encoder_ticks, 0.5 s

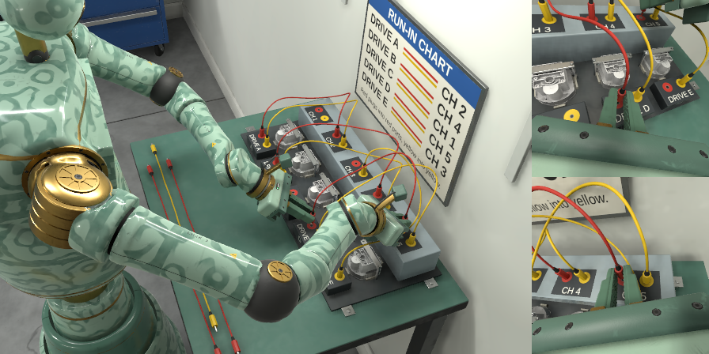R joints 72 39 -90 77 35 -34 -110, 683 -215 111, 79 20 -59, 24 -97 0, 11. L joints 56 9 -87 88 19 -65 -94, 519 -95 69, 71 -39 -59, -49 -87 0, 11. Torso joints 358. Base. Camera 124 -855 1052, 25 66 -71, 94 -35 0
2871,2487,1021,2929,2445,1657,801,11,2681,2154,1057,3047,2263,1312,975,11,358,0,0,2048

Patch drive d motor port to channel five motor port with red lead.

2847,2468,1023,2886,2414,1690,801,0,2669,2142,1045,3002,2228,1353,980,0,358,0,0,2048
